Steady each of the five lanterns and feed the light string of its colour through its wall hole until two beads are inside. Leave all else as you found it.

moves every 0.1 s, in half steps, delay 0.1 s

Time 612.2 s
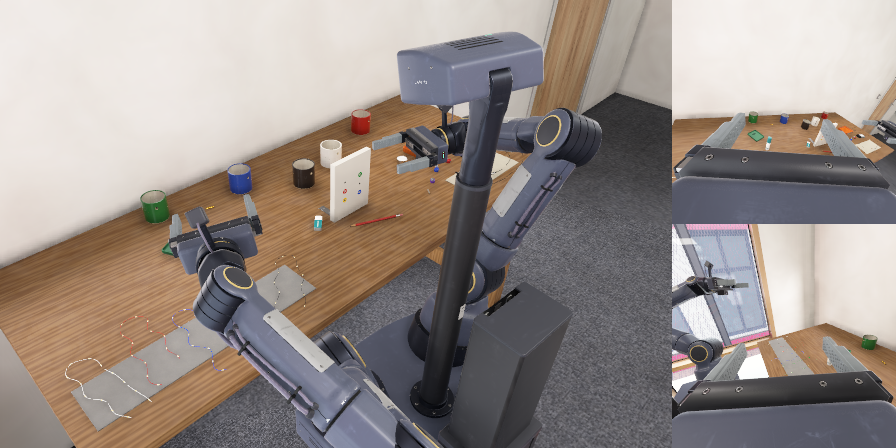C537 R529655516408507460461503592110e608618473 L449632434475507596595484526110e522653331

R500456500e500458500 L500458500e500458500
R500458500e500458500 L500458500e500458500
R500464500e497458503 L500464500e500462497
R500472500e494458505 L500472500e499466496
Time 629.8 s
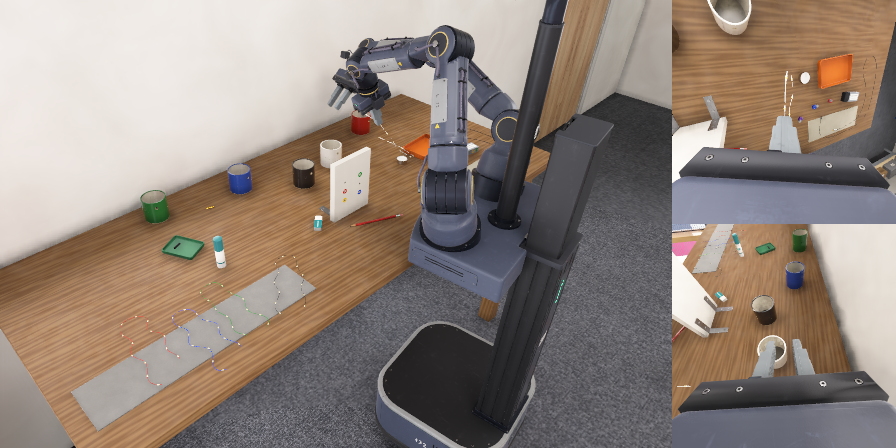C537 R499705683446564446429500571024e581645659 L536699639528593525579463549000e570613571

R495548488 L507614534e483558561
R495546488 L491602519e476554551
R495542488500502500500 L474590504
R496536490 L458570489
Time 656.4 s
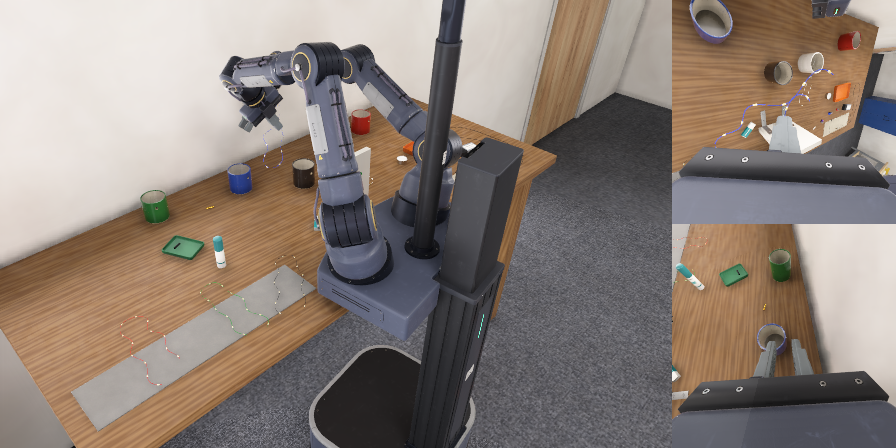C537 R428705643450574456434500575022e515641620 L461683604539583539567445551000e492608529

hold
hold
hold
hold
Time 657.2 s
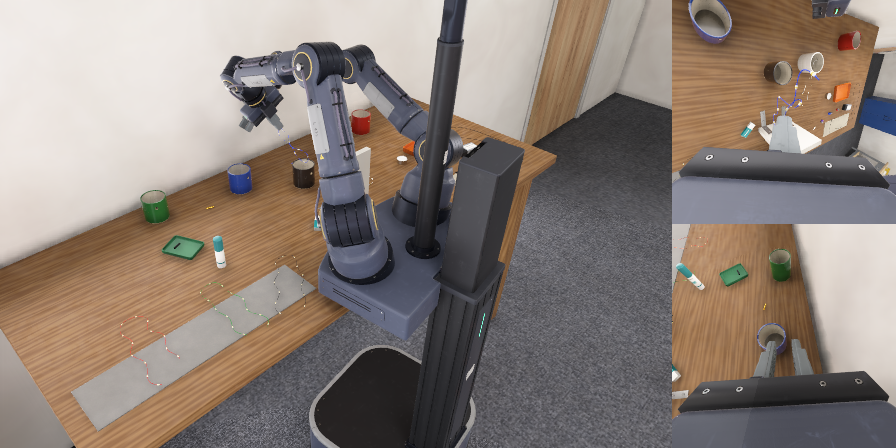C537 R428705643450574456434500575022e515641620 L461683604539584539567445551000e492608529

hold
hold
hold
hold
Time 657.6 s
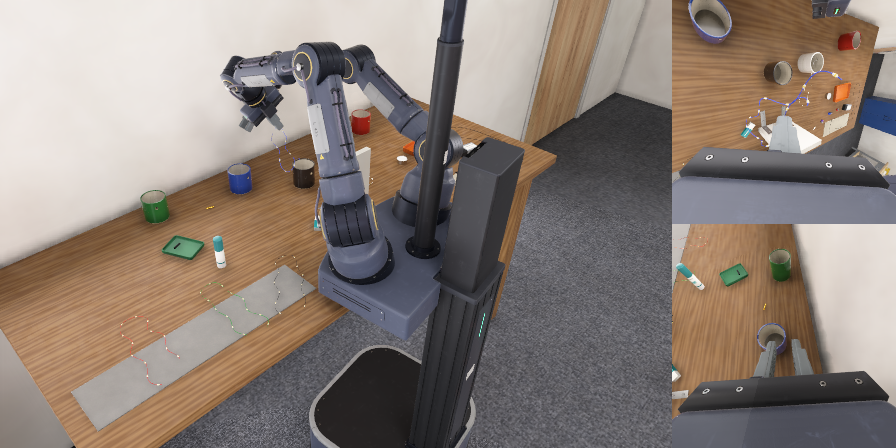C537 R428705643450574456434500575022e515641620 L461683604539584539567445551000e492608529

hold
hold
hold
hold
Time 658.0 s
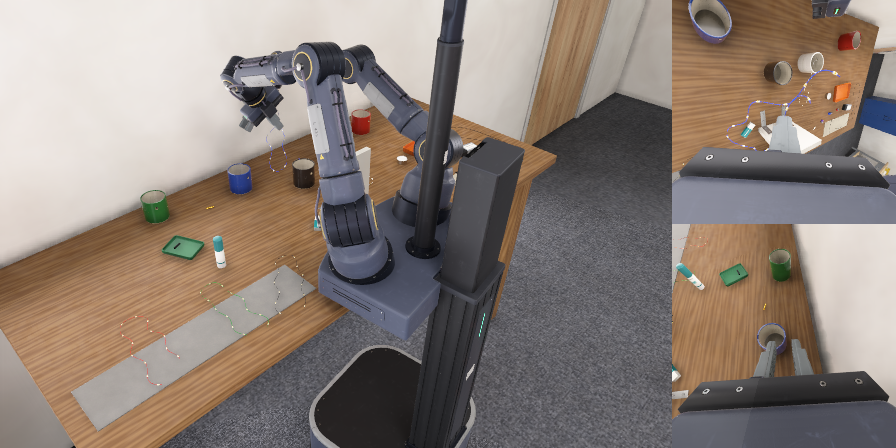C537 R428705643450574456434500575022e515641620 L461683604539584539567445551000e492608529

hold
hold
hold
hold
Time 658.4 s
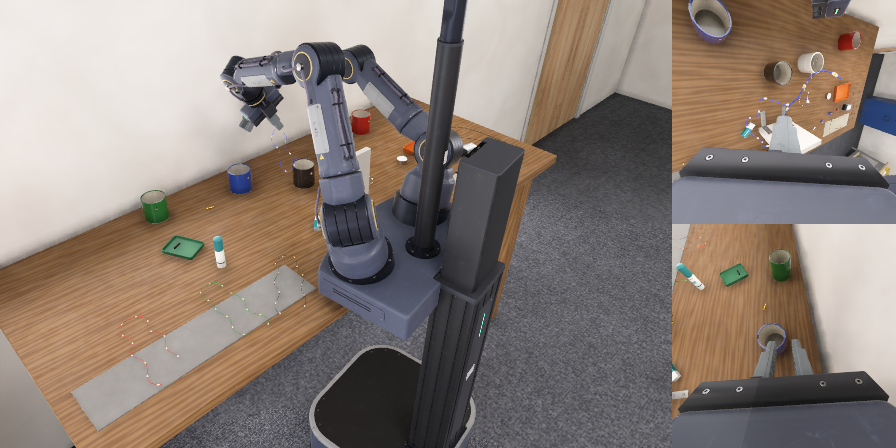C537 R428705643450574456434500575022e515641620 L461683604539584539567445551000e492608529

hold
hold
hold
hold
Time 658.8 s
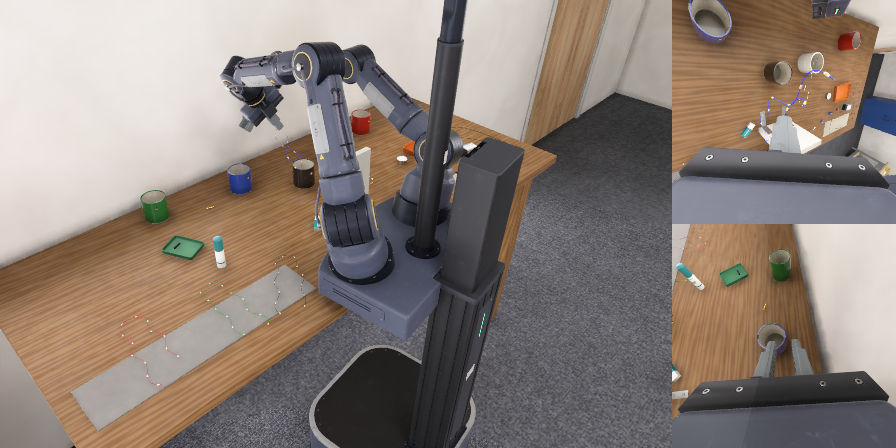C537 R428705643450574456434500575022e515641620 L461683604539584539567445551000e492608529

hold
hold
hold
hold
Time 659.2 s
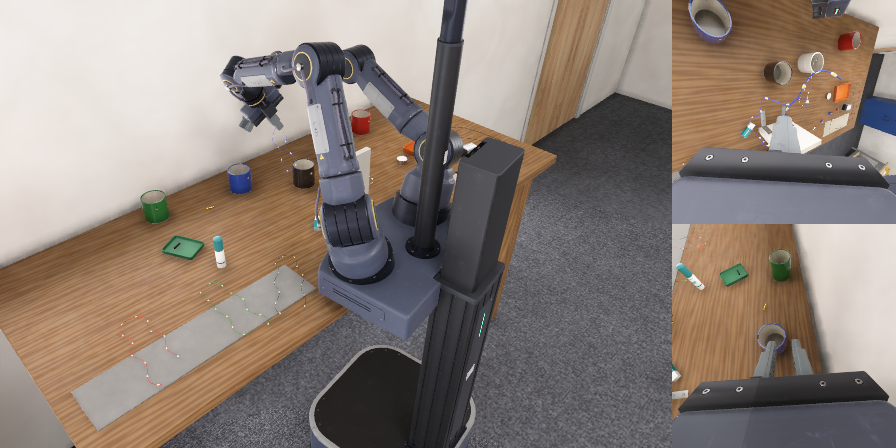C537 R428705643450574456434500575022e515641620 L461683604539584539567445551000e492608529

hold
hold
hold
L503518497497500503500
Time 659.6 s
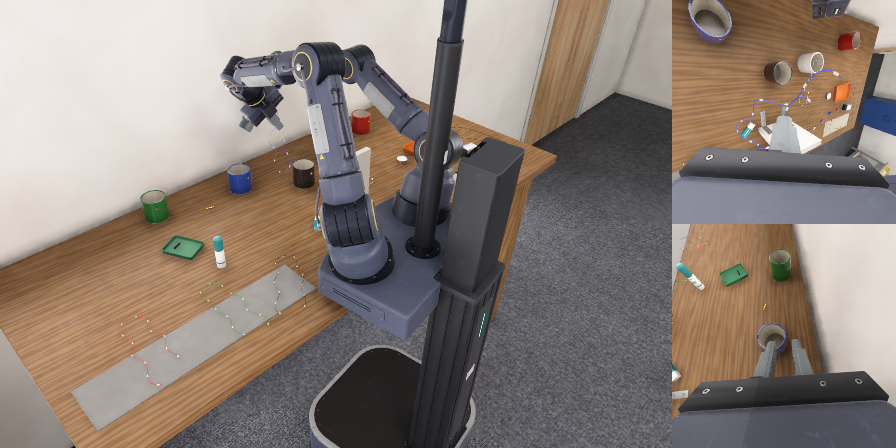C537 R428705643450574456434500575022e515641620 L461683604539584539567445551000e492608529

L504538496493500507500
L504556496490500512500
L503564494488500514500
L503570494488500514500
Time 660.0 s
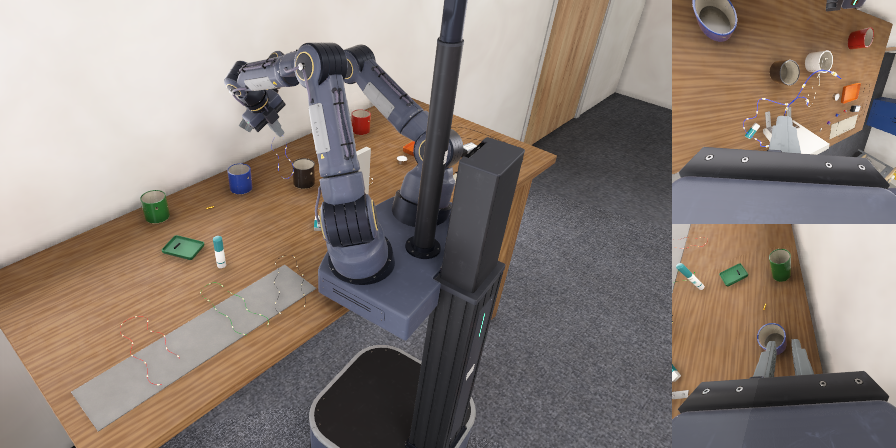C537 R428705643450574456434500575022e515641620 L461690604535587535569451553000e494609532

L505572493488500514500
L505572493487498515500
L503570494487498515500
L503570494488500514500
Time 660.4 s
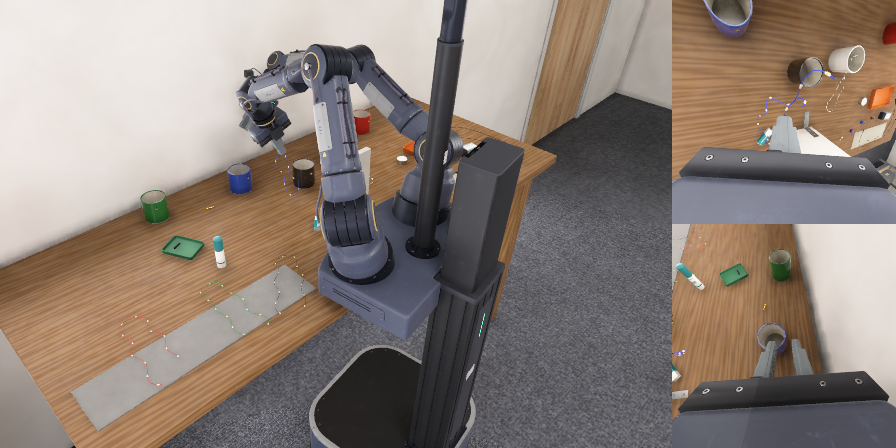C537 R428705643450574456434500575022e515641620 L462705603526593527573463557000e497613539

L503570494488500514500
L503568494488500514500
L504570496487498515500
L503570494485498513500
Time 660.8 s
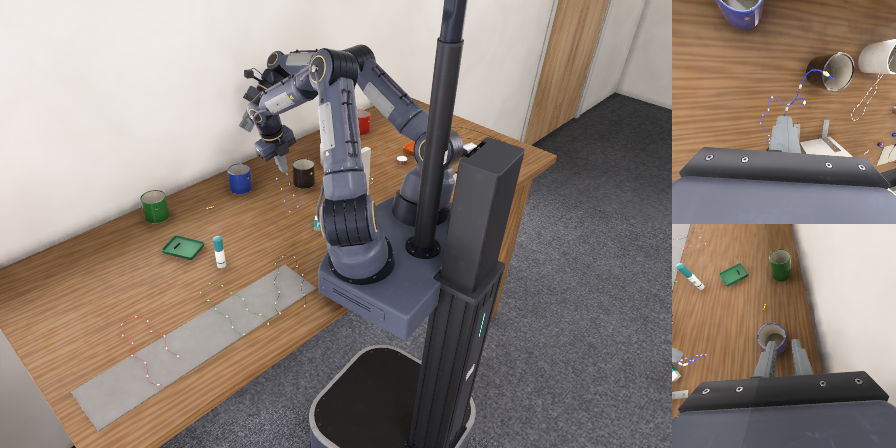C537 R428705643450574456434500575022e515641620 L462720602517597518576476560000e501619547

L503568494487500512500
L503568494488500514500e528548542
L503566494488500514500
L503564494488500514500e531554540
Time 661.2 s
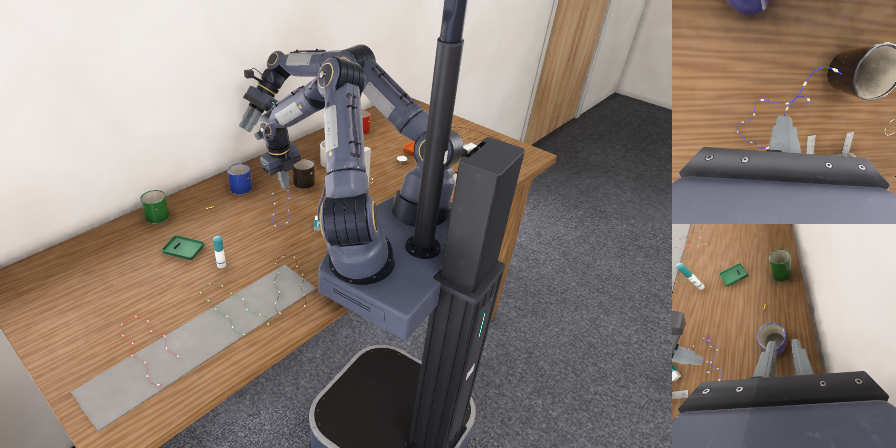C537 R428705643450574456434500575022e515641620 L463735602507599508577489562000e506628556

L503560494491500511500e535558538
L503548494495500507500e526548528
L500532497498500504516
L499516499
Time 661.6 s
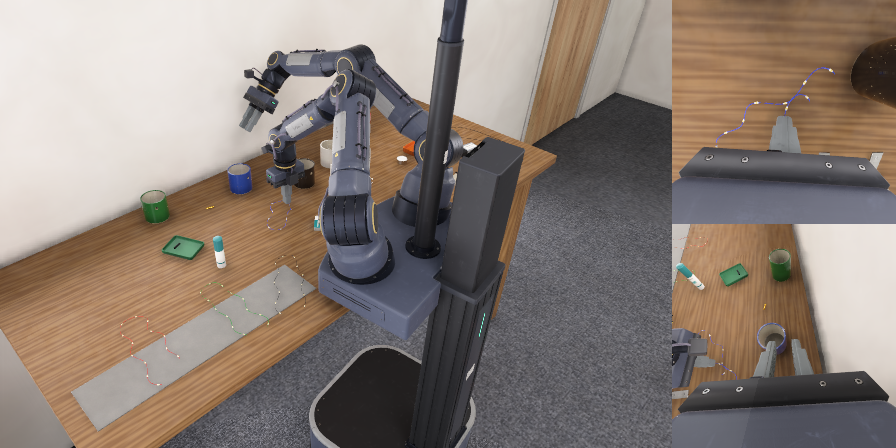C537 R428705643450574456434500575022e515641620 L464748601500600501578499563000e512639563

hold
hold
hold
hold
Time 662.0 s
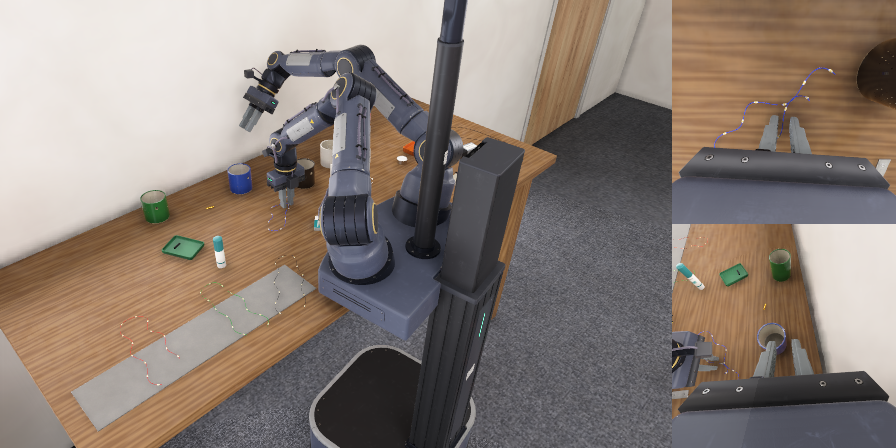C537 R428705643450574456434500575022e515642620 L463750601499600501578500563016e512640564

L501494499
L500478497
L500458497
L497434503
L494422505
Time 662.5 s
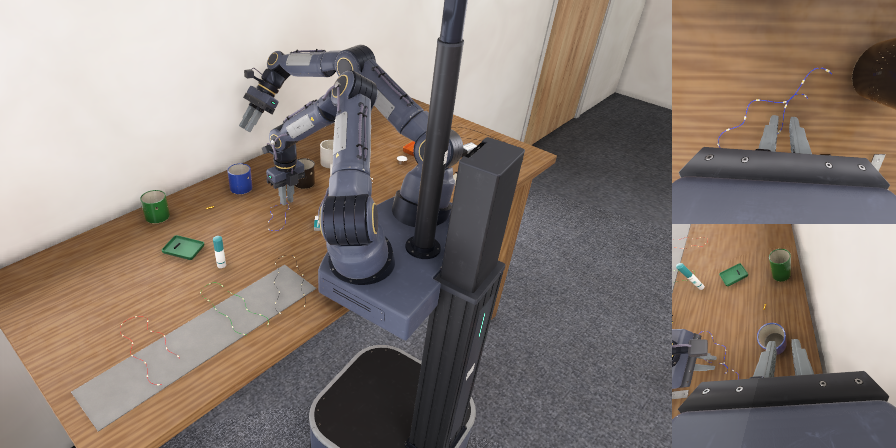C537 R428705643450574456434500575022e515642620 L463746601499600501578500563016e513638563

L491428508
L496450504
L497474500
L499490499
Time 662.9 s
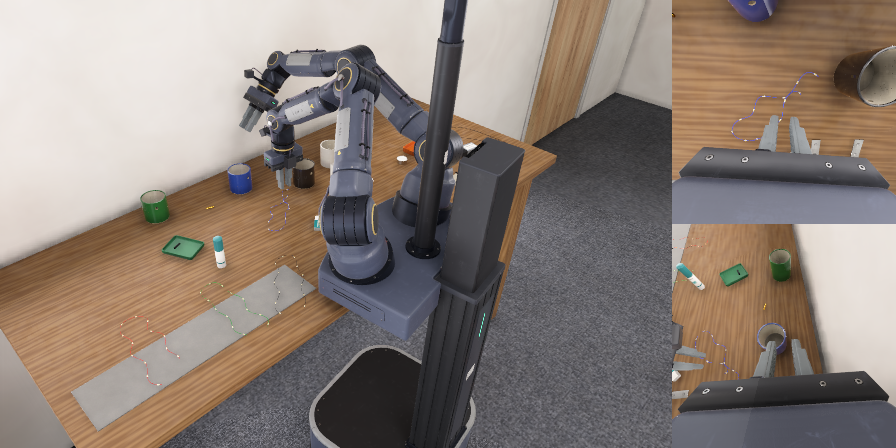C537 R428705643450574456434500575022e515642620 L462732603499600501578500563016e514632559

hold
hold
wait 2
L499502490500508500500
L497506481500518500490
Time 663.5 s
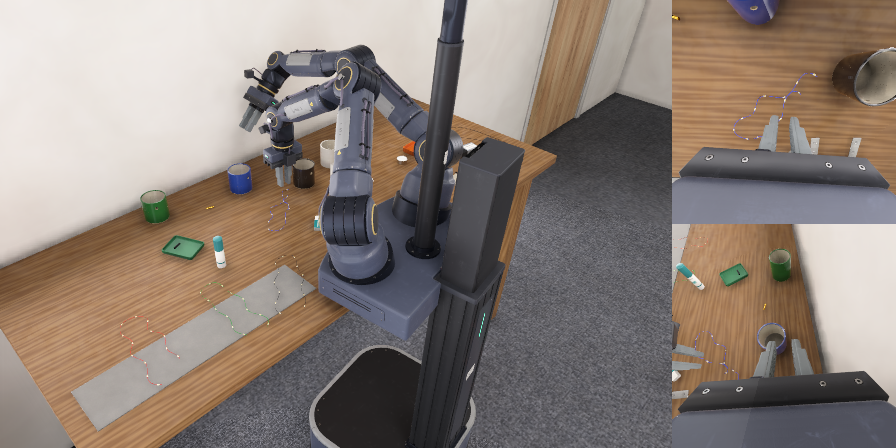C537 R428705643450574456434500575022e515642620 L462731603499600501578500563016e514632559

L494510470500534500500
L493516460500546500484
L492520450500558500500
L491524443500566500500
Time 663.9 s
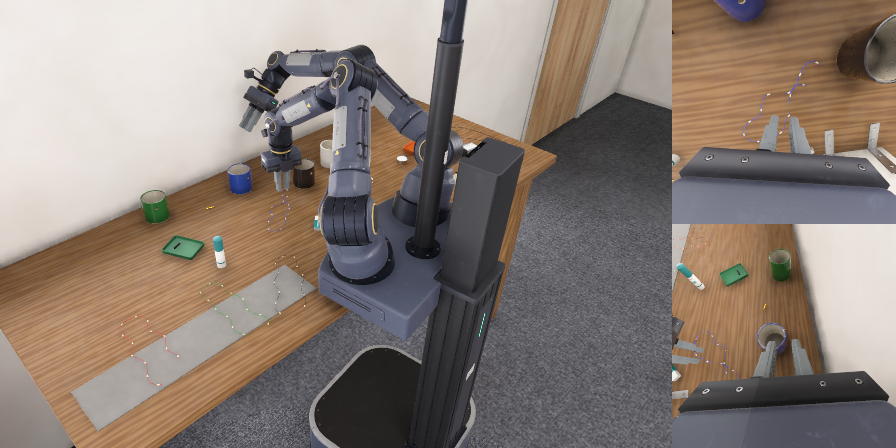C537 R428705643450574456434500575022e515642620 L461734598499600501590500544009e511629557

L489524440500568500500
L490524444500564500500
L493536460500548500500
L497550476500528500500
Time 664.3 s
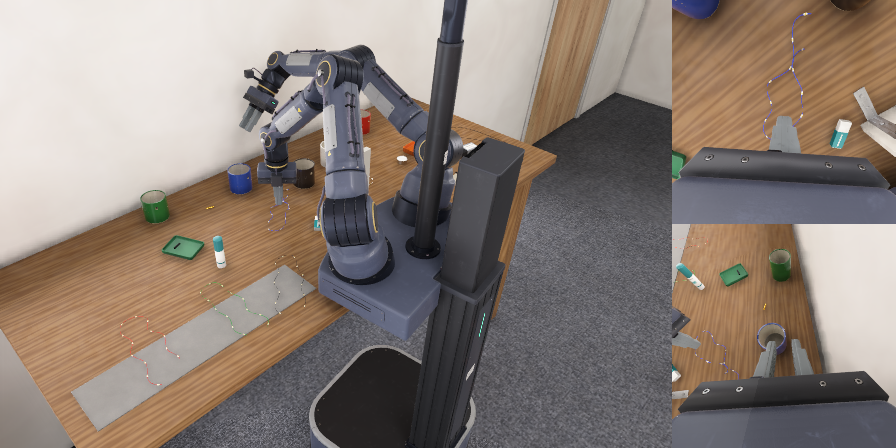C537 R428705643450574456434500575022e515642620 L459739586500600501600500498000e502624552

L499550487500514500500
L500536494500504500500
L502520496
hold
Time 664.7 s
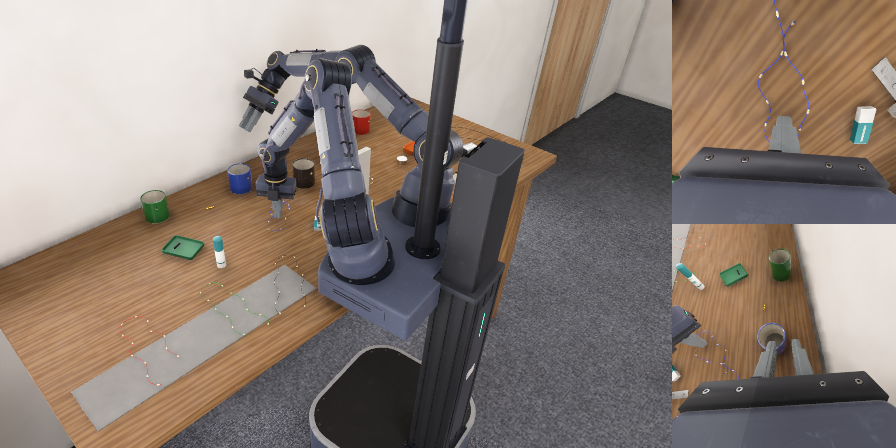C537 R428705643450574456434500575022e515642620 L458749583500600501599500485000e496627554

hold
hold
L501500499
L501504499
L500508497
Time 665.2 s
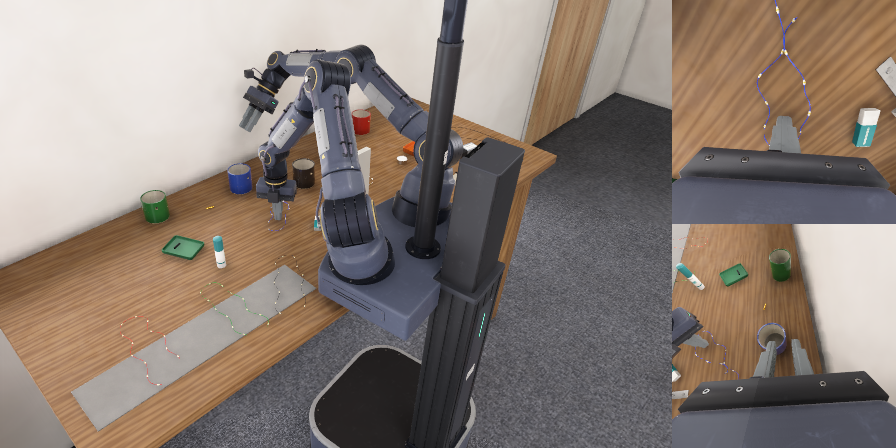C537 R428705643450574456434500575022e515642620 L458750583500600501599500485000e496628554

L500510497
L500510497
L499508499
L499506499500500500540
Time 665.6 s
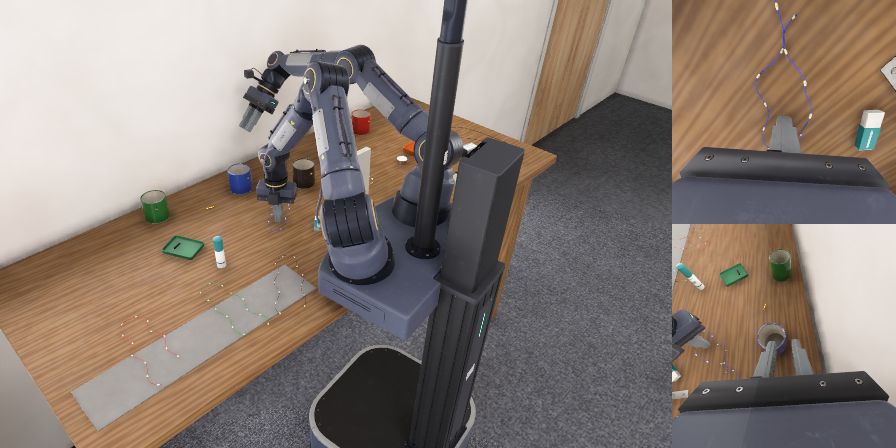C537 R428705643450574456434500575022e515642620 L458752583500600501599500485000e495629555

L500498497500500500540
L500498497500500500540
L501498499501500501540
L501498499501500501540
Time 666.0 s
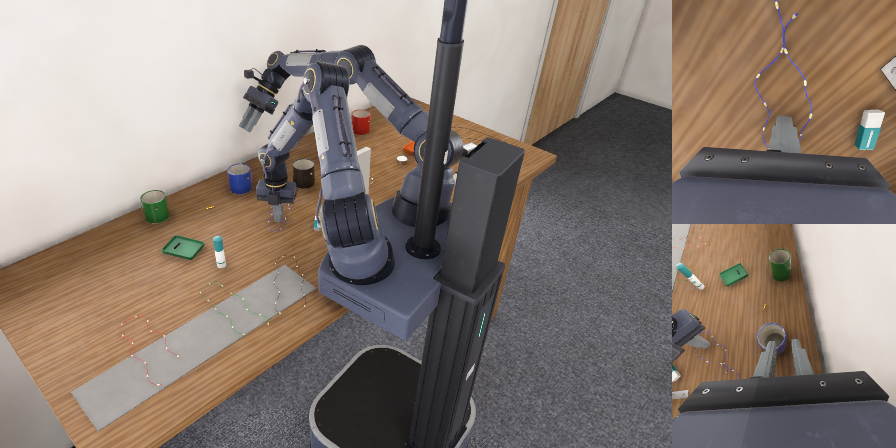C537 R428705643450574456434500575022e515642620 L458752583501600501599500485005e495629555

L501498499500500500540
L500500497500500500536
L500500497500500500490
L501500499500500500490
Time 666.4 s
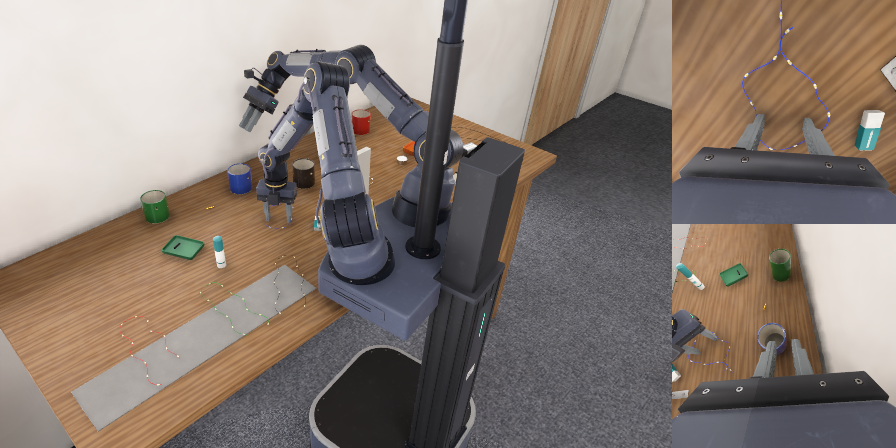C537 R428705643450574456434500575022e515642620 L458752583500600501599500485062e496629555

L501500499500500500490
L500498497500500500490
L500500497500500500490
hold
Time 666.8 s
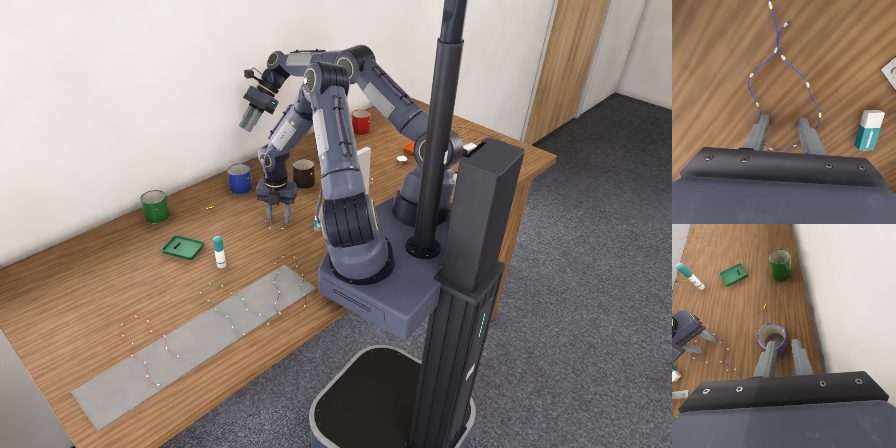C537 R428705643450574456434500575022e515642620 L458752583501600501599500485038e495629555

hold
hold
hold
hold
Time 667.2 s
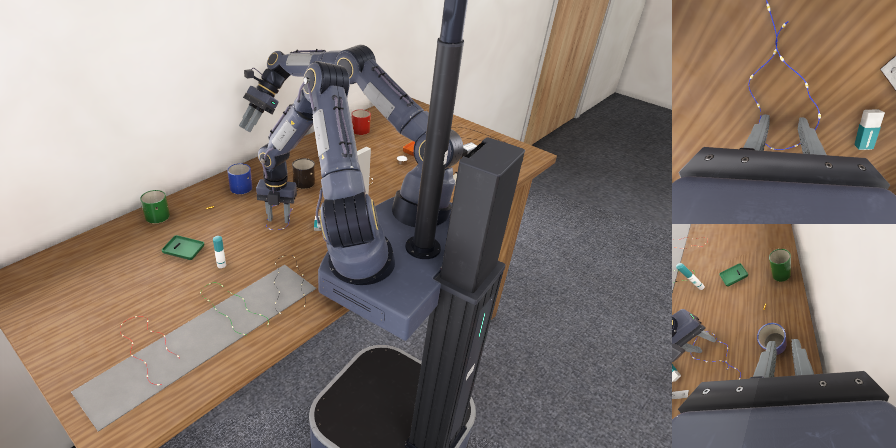C537 R428705643450574456434500575022e515642620 L458752583501600501599500485041e495629555

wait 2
R515486502503498497500 L501490499501500501484
R532472509507494493500 L501482499501500501481
R560454518513488488500 L501470499
R584450521516484482500 L502462496501500499487
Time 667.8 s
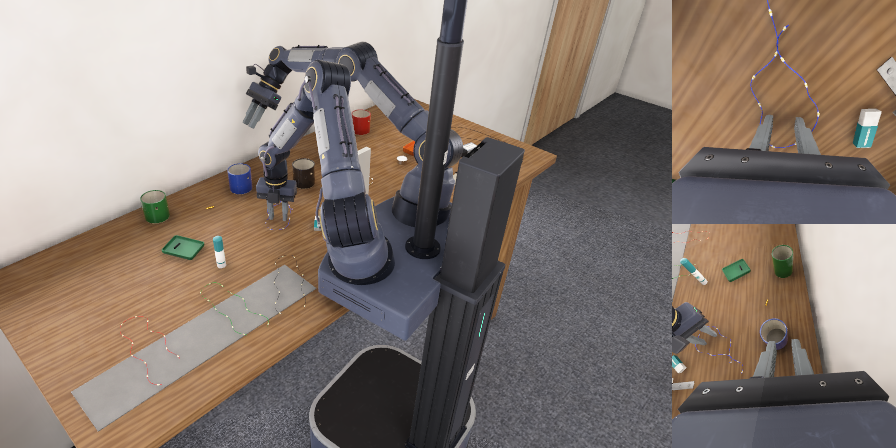C537 R432702645453577457431500573022e516639619 L458749583500600501599500485024e496628555

R607456511524480478500 L497452497506502497500
R615474487525478477500 L492452497511504498500
R592504444528478477500 L485462498524508497500
R557538408528478477500 L480476496534510493500
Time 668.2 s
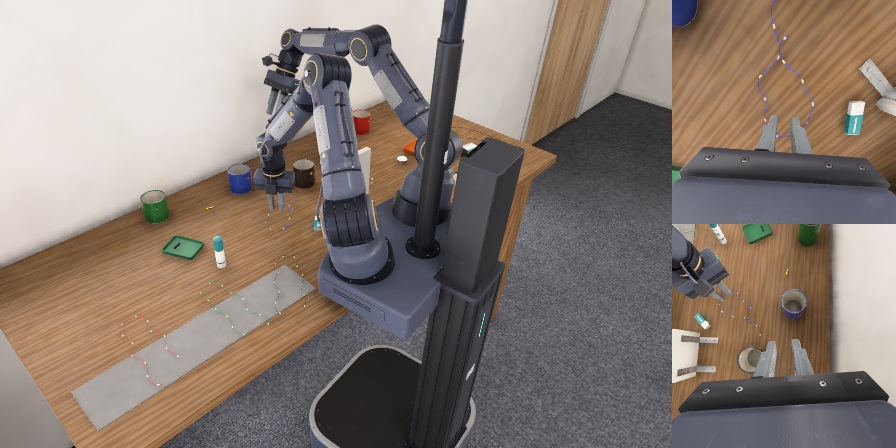C537 R454695646471589465422499563022e524626614 L457740583501600507599500483018e496622549

R519572399529476479500 L475482496540512491500
R504598415529476479500 L473482497542512489500
R499616436529478482500 L475482499542514489500
R498620453529480484500 L479480498540514491500
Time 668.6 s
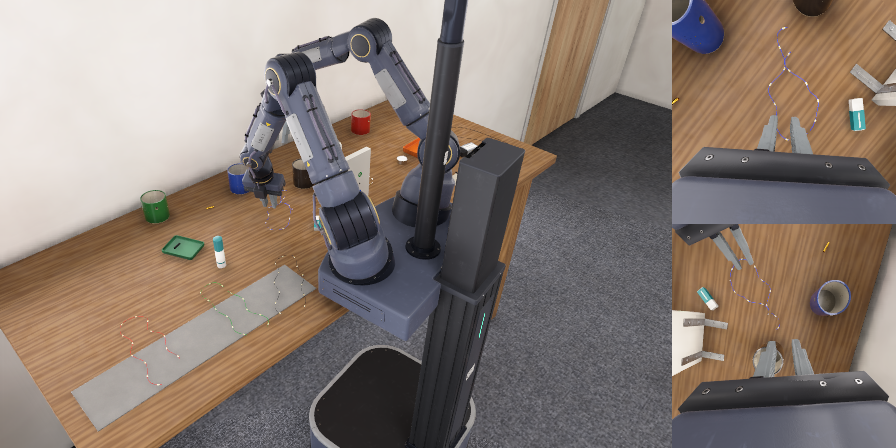C537 R457711627489598481413500549022e523618600 L452737583510593534597499475018e476615532

R499620466526482487500 L482480498537512490500
R500610473520484490500 L485482498532510490500
R501596483513490494500 L487484498526508490500
R502580493 L489486499523506493500
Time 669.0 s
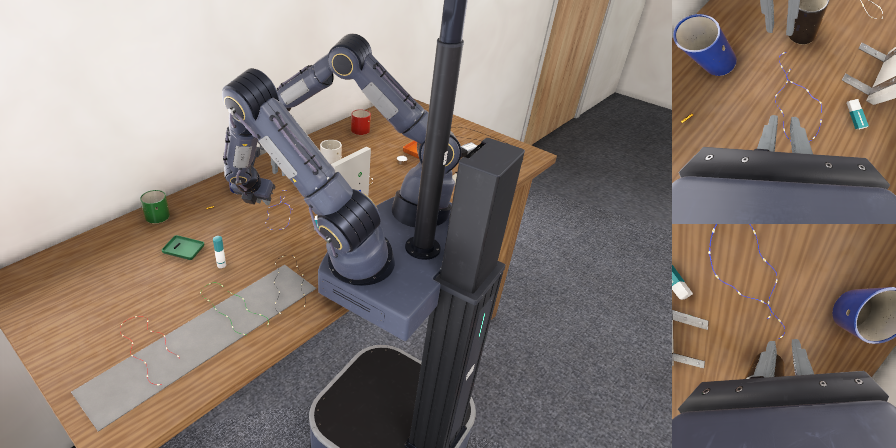C537 R457736621500600497407501537022e511626591 L448733583519581555594500467018e457619513

R501560499 L493490498517506495500
R503544500501500501500 L496494498510504496500
R503522500 L500496500506502497500
hold
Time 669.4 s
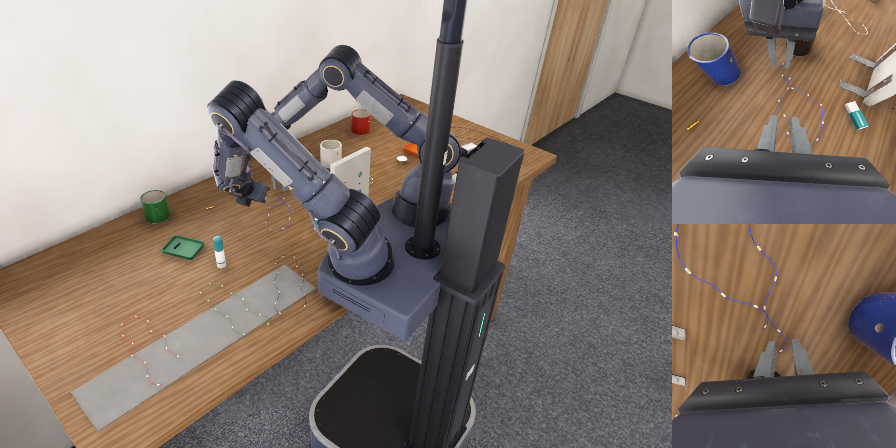C537 R457748620500600499407500537022e505633591 L446731582524574563593501464018e450622506

R501500499
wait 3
R501496501 L503500500
hold
hold
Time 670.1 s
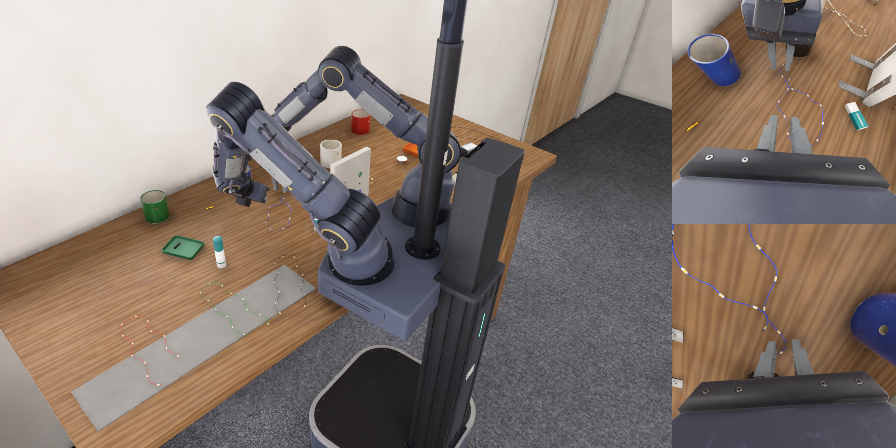C537 R457748620500600499407500537022e504634591 L446731582524574563593501463018e450623505

hold
R503502503500502500494
R503506503500504500500
R503508506500508500500
R503508506500508500500
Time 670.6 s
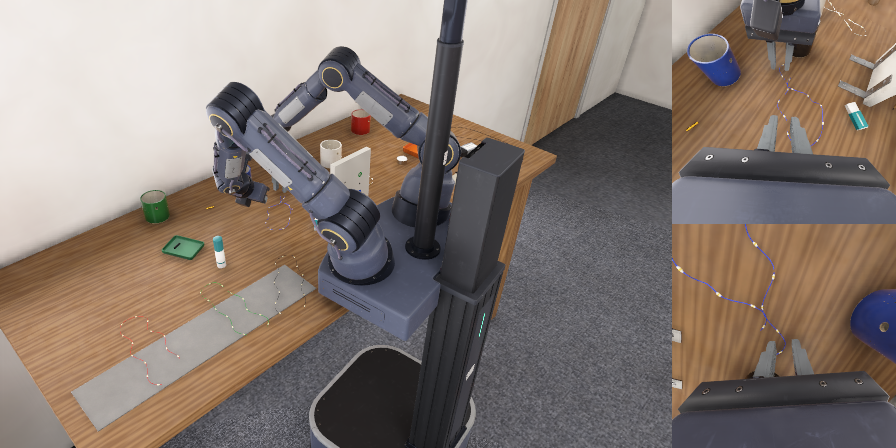C537 R457749621500600499408500539022e504634592 L446731582524574563593501463018e450623505

R503510506500508500500
R503510503500506500500
R504510502
R503508500
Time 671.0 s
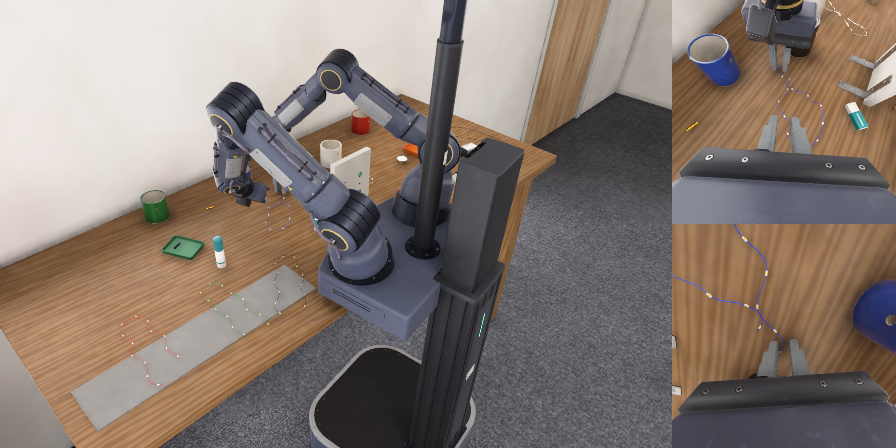C537 R457751622500600499410500543016e503636592 L446731582524574563593501463018e450623505

R503510500
R503496500
hold
hold
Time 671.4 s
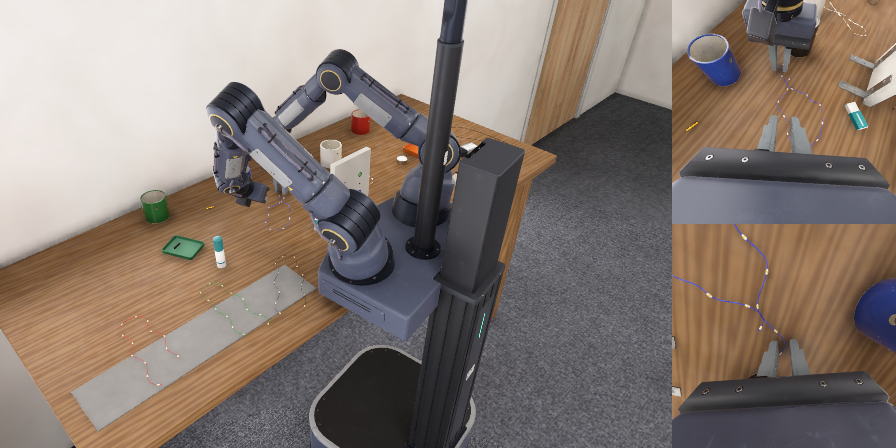C537 R457751622500600499410500543016e503636592 L446731582524574563593501464018e450623505

hold
R501498499
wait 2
R501500499
R501502499500500500484
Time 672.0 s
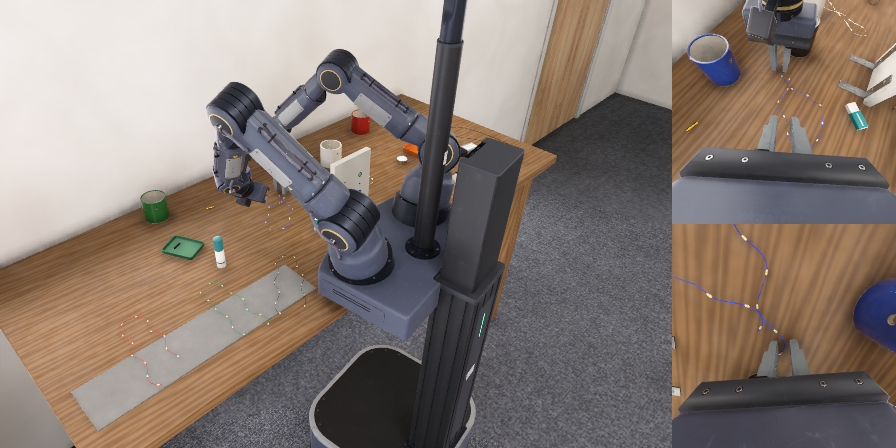C537 R457751622500600499410500543016e503636592 L446731582524574563593501463018e450623505

hold
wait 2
R503500500
hold
hold
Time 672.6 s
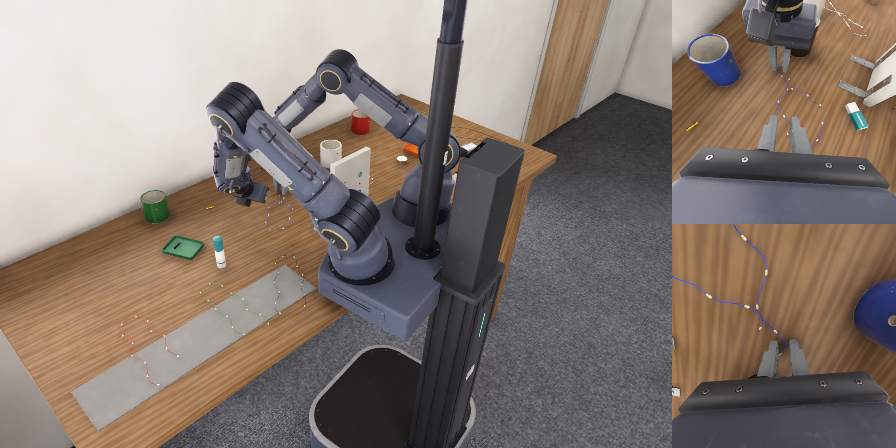C537 R457751622500600499410500543009e503636592 L446731582524574563593501463018e450623505

hold
hold
hold
L514500506503490500500
L524504511503480500503
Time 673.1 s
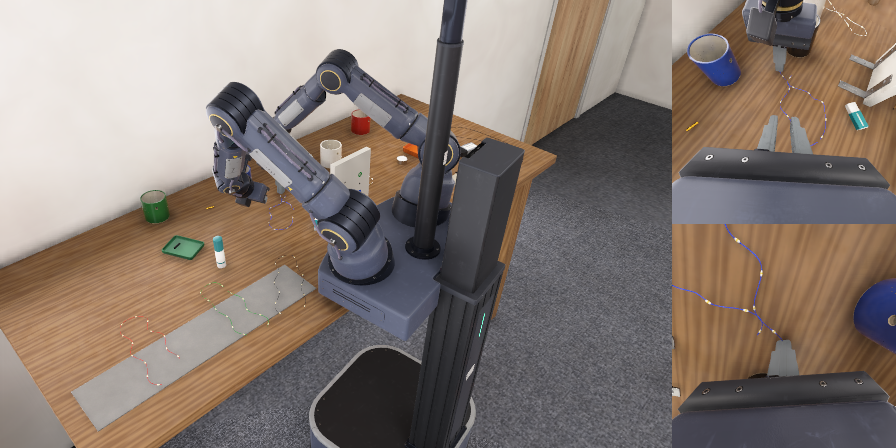C537 R457751622500600499410500543000e503636592 L446731583524574563593501464018e450623505

L525504510503478500500
L520504507501482499500
L517504506503484500500
L520504507503486500500e461542460
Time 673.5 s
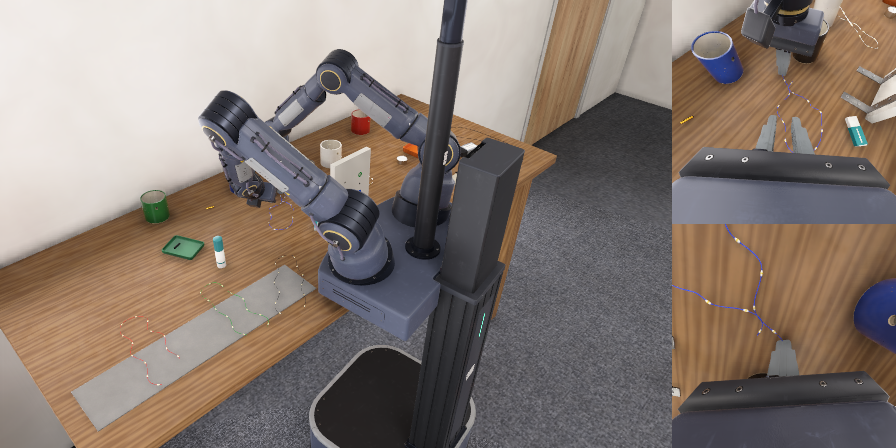C537 R457751622500600499410500543000e503636592 L450732585515572567597501478021e446625501

L533516500497490497500e442574442
L527510503500490497500e429614419
L511498506504484502500e436624420
L508492509504482502500e457602447
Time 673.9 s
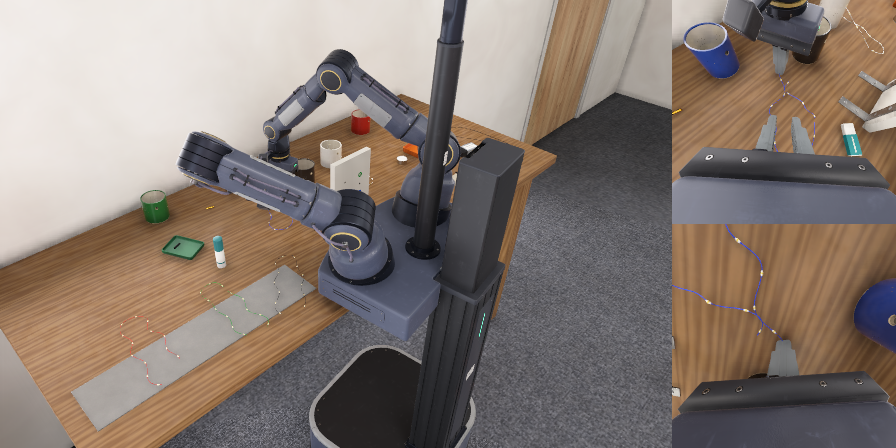C537 R457751622500600499410500543000e503636592 L455734586510572569599500487021e435641488

L526500514504474502500e463610480
L546510521506458500500e464628522
L555512525510446502500e472618574
L555518528510446502500e488600611
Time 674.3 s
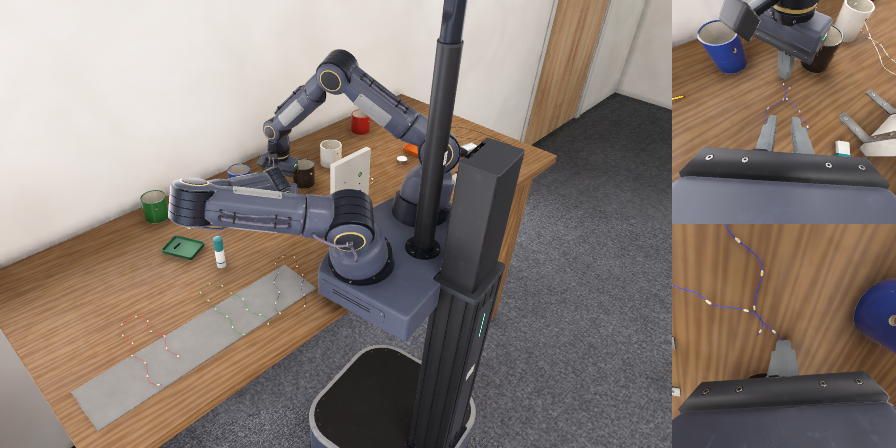C537 R457751622500600499410500543000e503636592 L461735589493570571600500510021e426665483

Re497504500 L551528527510450502500e503596625
L533536519506470500500
L515536511501488501500
L500524503
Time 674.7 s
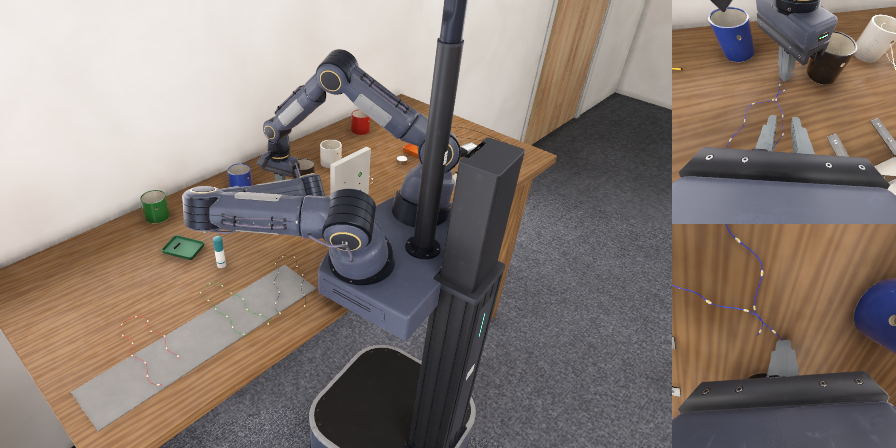C537 R457751622500600499410500543000e503636592 L469741593473566570593499537021e426684504

hold
L501502499500500500500
hold
hold
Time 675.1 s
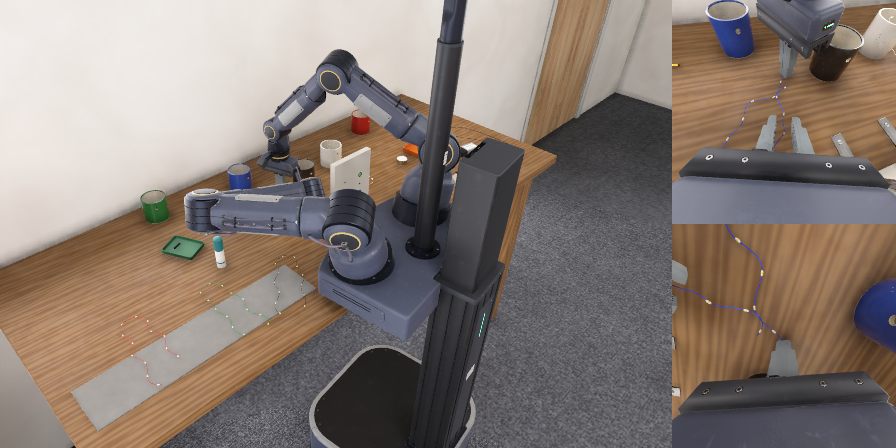C537 R457751622500600499410500543000e503636592 L469744594472566570593500538021e426686505

L500506503
L498516510
L498520513
L498518510
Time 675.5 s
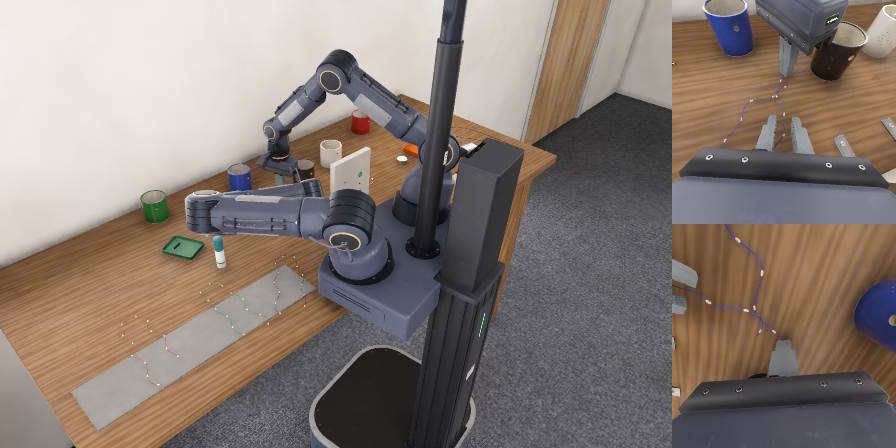C537 R457751622500600499410500543000e503636592 L468745594472566570593500538021e426687506

L500510506
hold
hold
L501498499500500500479
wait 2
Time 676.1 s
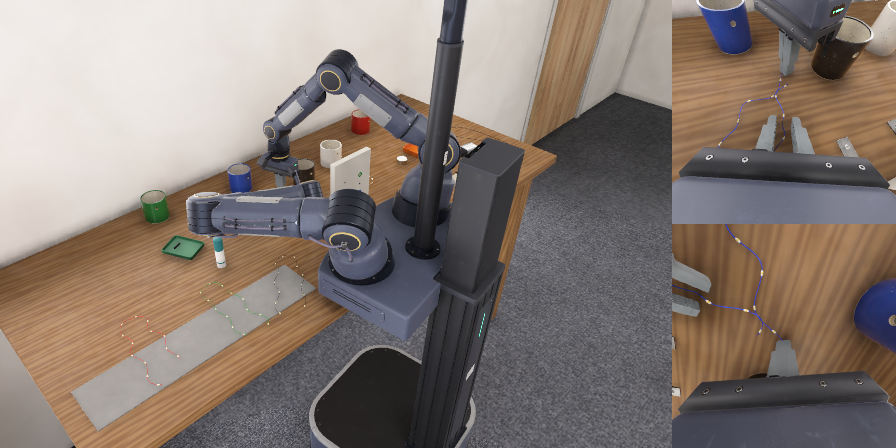C537 R457751622500600499410500543000e503636592 L468748596472566570593500537021e427689507

hold
hold
hold
hold
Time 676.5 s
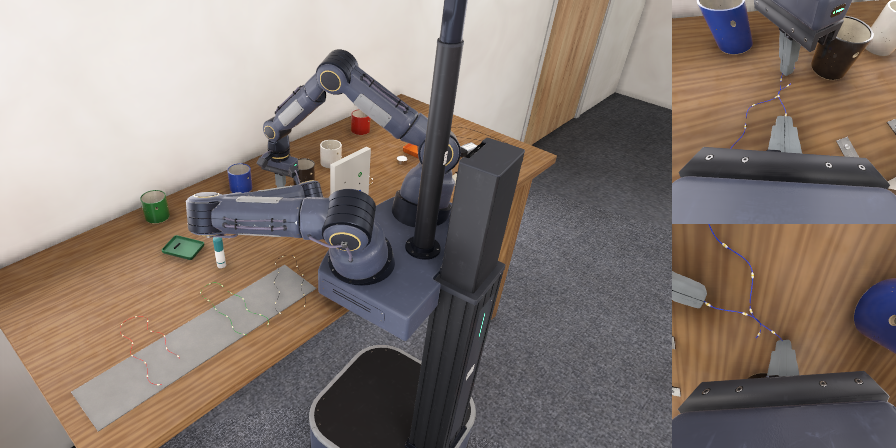C537 R457751622500600499410500543000e503636592 L468748596472566570593500537000e427689506

hold
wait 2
R500500500500494500500 L501500499
R500498500500484500500 L502500493500502500500
R499498501500478503500 L501498489
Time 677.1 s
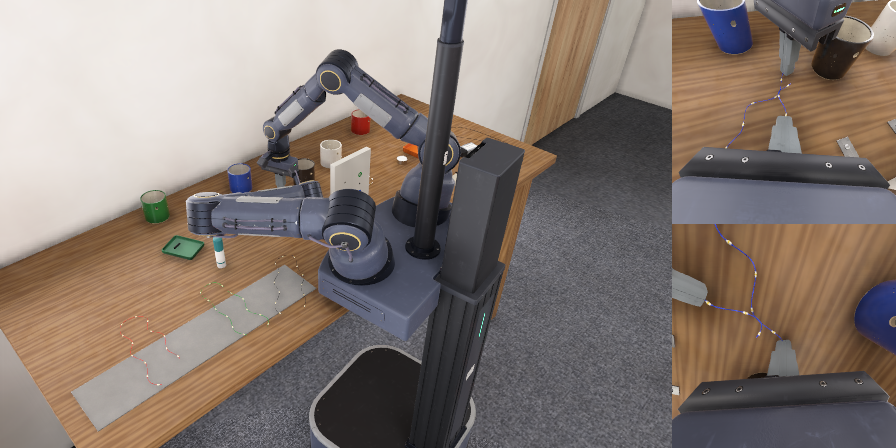C537 R457751622500600499409500541000e503636592 L468748596472566570593500537000e427689506

R499496501500474503500 L499498487500502500500
R499496501500474500500 L502498487499504501500
R499496499500474500500 L502498487
R500498500500474500500 L502498487500502500500
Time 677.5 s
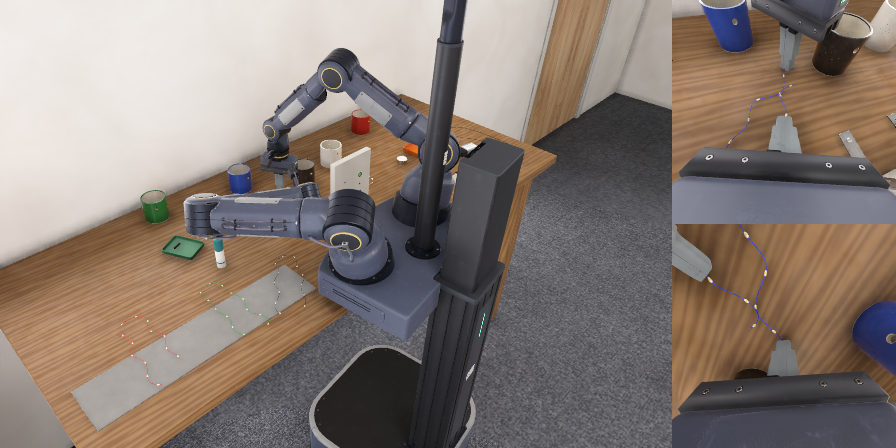C537 R456751622500600499403500523000e503636594 L467748593474567570594500535000e426688504

R500498500500474500500 L499498487500502500500
R499498499500474500500 L499498487
R499498499500474500500 L502498487499504499500
R500498500500476500500 L502500487
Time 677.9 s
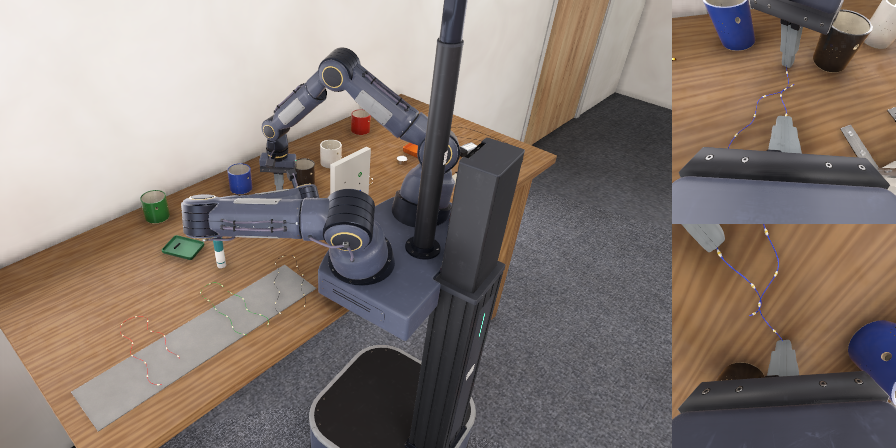C537 R456751622500600499400500507000e504636596 L467748591474567570594500534000e426687501

R500498500500476500500 L499500487499502501500
R500498500500474500500 L501498489499502501500
R501498499499474501500 L501498489500504500500
R501498499499474501500 L502498487
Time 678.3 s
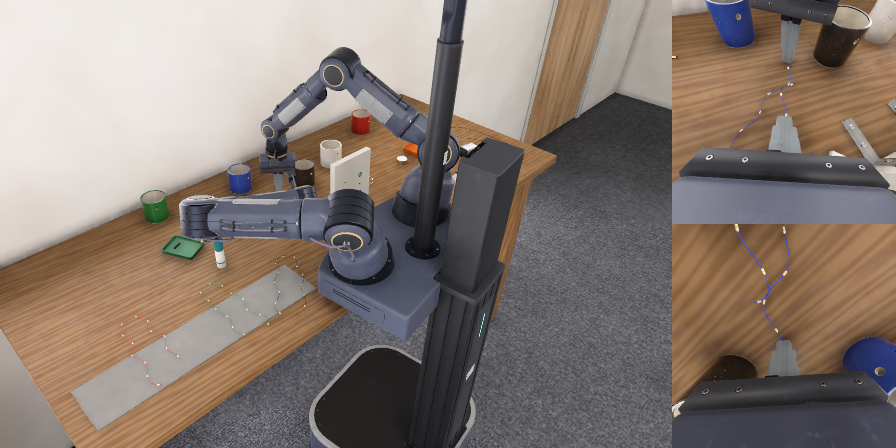C537 R455751622500600499401500486000e505636598 L467748588476567570595500532000e425686498

R500498500500480500500 L501498486500502500500
L502498487
R501500499 L501498489497502500500
L501498489497504500500
